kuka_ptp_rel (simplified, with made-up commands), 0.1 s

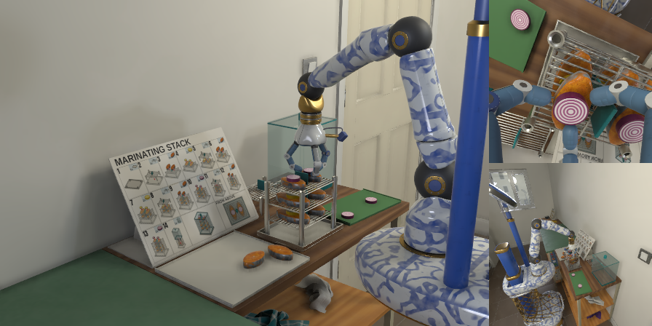R joints -15 10 -18 114 4 58 -87, 440 -13 170, -1 0 -100, 14 99 0, 47, tips 0 -31 132, 28 15 132, -27 15 131. Torso joints 502. Base. Camera -463 1278 704, 63 -71 -30, -75 -66 -1

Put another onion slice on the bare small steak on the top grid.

PTP_REL {A1 -0.04, A2 -0.50, A3 -0.01, A4 -0.46, A5 -0.21, A6 0.91, A7 0.17}
GRIP(51.9)
